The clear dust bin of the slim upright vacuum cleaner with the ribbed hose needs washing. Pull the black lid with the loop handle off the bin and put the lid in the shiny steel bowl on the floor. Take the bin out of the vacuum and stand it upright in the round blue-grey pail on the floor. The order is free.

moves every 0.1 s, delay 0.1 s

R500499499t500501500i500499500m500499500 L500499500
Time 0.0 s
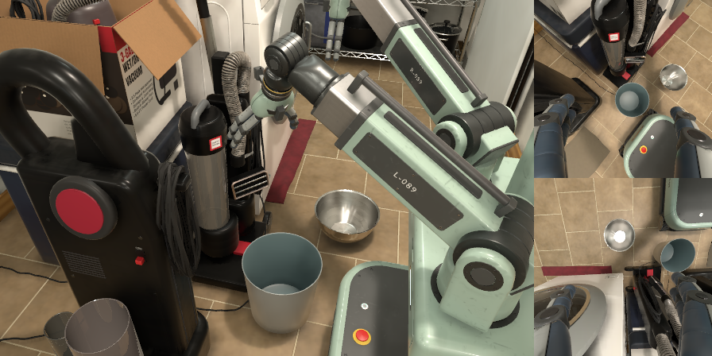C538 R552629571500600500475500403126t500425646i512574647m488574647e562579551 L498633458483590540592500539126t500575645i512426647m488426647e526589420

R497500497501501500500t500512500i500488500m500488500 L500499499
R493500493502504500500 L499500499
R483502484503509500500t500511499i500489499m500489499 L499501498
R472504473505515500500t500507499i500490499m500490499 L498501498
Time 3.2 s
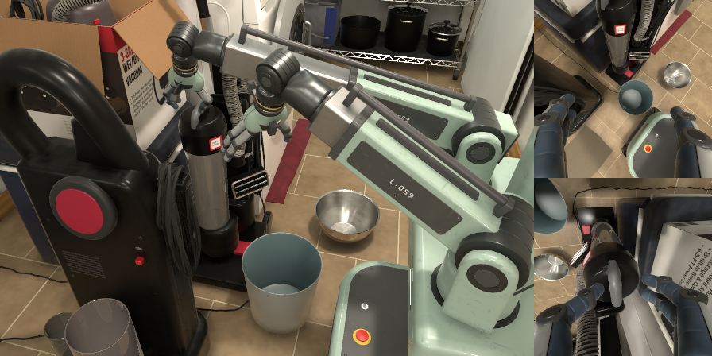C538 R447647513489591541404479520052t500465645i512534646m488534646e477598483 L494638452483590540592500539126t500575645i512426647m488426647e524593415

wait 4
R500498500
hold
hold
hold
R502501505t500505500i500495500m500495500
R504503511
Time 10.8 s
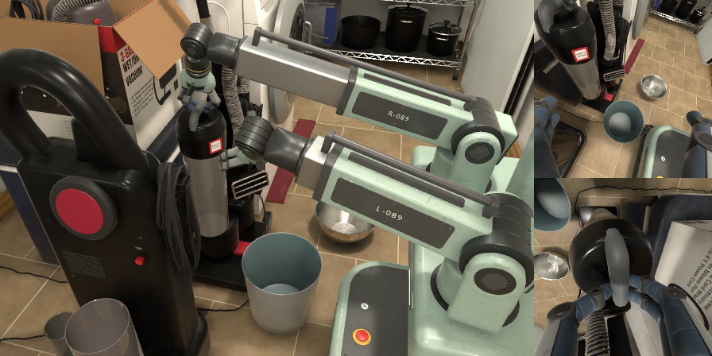C538 R454649513487591540404478517017t500479644i512513646m488512646e485599484 L496655461503570572599490505126t500591635i512410636m488410636e517614407

R537479464500494500500 L501525515523506502500
R544476468500494499500 L501524515523504503500
R549474474500494499500 L501524515522502503500
R553475481500493499500 L501524514520500503500
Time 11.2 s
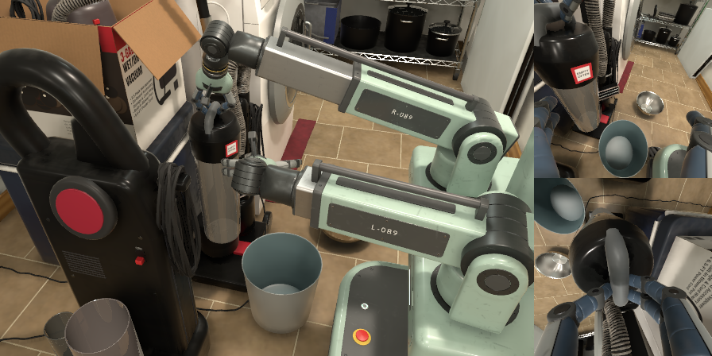C538 R466643502484591539403478510017t500479644i512513646m488512646e497595475 L496663466508549587600492495126t500591635i512410636m488410636e515630404

R557479489500493500500 L501524515519498503500
R558484497500493500500 L502524515518497504500
R554492504500494500500 L503523514515496503500
R547499509500494499500 L503521513513495503500
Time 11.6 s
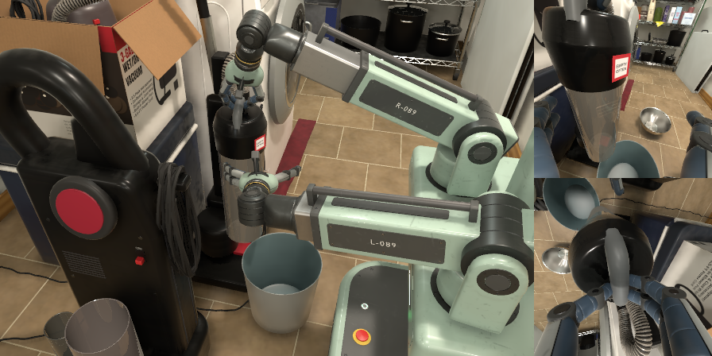C538 R484637498481590538402478502017t500479644i512513646m488512646e516591471 L497670471505530595600497496126t500591635i512410636m488410636e516645403

R537504511 L504517511509496502500
R528507512500497499500 L503513509507497502500
R519506510 L503509506504498501500
R512505507499498500500i500472485m500475487 L502505504503499501500
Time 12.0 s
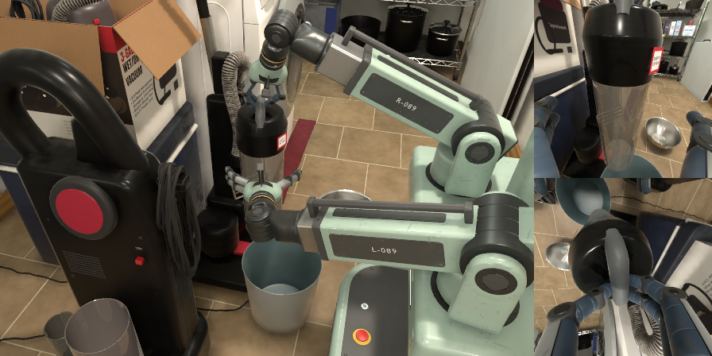C538 R496639502479591537402479498017t500479644i512513646m488512646e530593474 L497676475500519598600500500126t500591635i512410636m488410636e519656405

hold
hold
hold
hold
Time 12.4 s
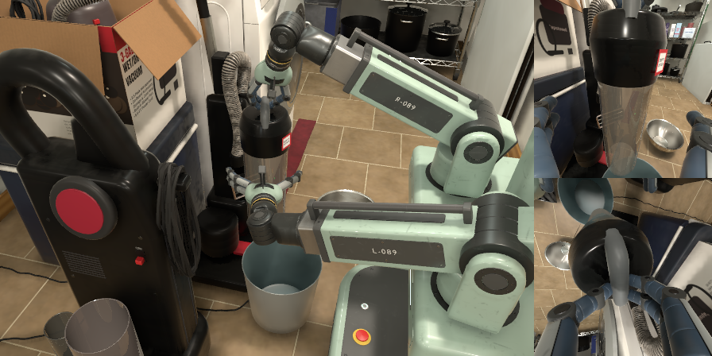C538 R498640503479591536402478496017t500479644i512513646m488512646e533594475 L498677476500517598600500500126t500591635i512410636m488410636e520658405

hold
hold
R501498500
hold
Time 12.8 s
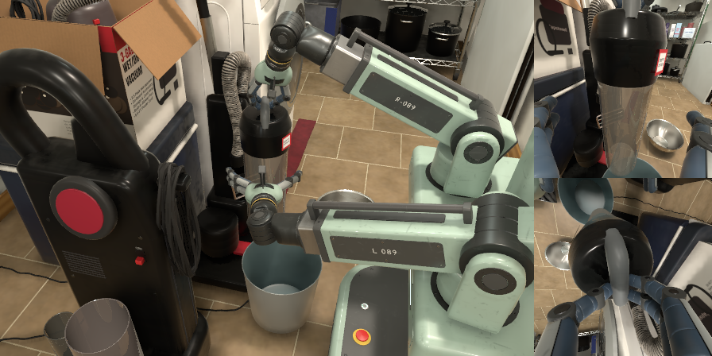C538 R498640503479591536402479496017t500479644i512513646m488512646e533594475 L498677476500517598600500500126t500591635i512410636m488410636e520658406

hold
hold
R500498499
hold
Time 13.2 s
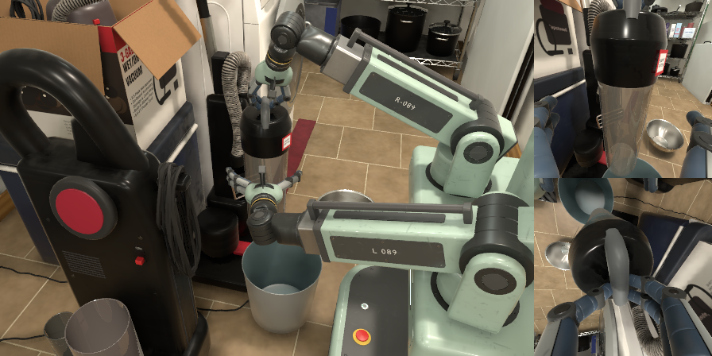C538 R498640503479591536402479496017t500479644i512513646m488512646e533594475 L498677476500517598600500500126t500591635i512410636m488410636e520658405

hold
hold
L500500501t500499501i500502501m500502501
L500501508t500495504i500506504m500506504
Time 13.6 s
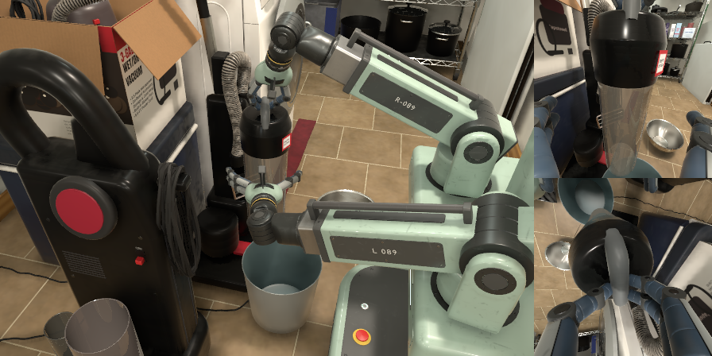C538 R498640503479591536402479496017t500479644i512513646m488512646e533595475 L498677476500517598600500500126t500591635i512410636m488410636e520658405

L501502517
L501504530t500494504
L501506540t500494504i500504503m500504503
L500507546i500504503m500504503
